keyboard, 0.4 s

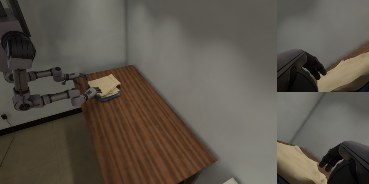R -331 910 1047, 27 79 56, 46 -61 64, 57, tips 15 11 125, 24 82 126, 5 83 126, -14 83 121, -36 83 109. L -475 911 1218, 59 79 18, -71 61 -35, 57, tips 15 -11 124, 24 -83 125, 5 -83 125, -14 -83 122, -36 -84 109. Base. Camera 1015, 3 64 77, 100 -4 0

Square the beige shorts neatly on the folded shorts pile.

R> d1
